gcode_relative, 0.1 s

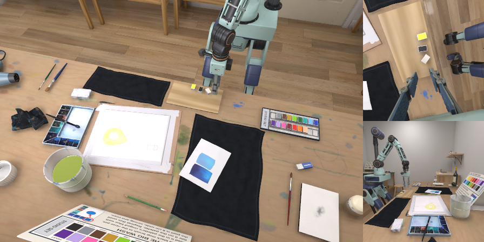R 419 -51 75, 1 1 -100, -100 1 -1, 38. Base. Camera 1176 5 936, -52 -16 -84, -26 97 -2

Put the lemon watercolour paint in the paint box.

G91 G1 X-4.7 Y-23.0 Z0.0
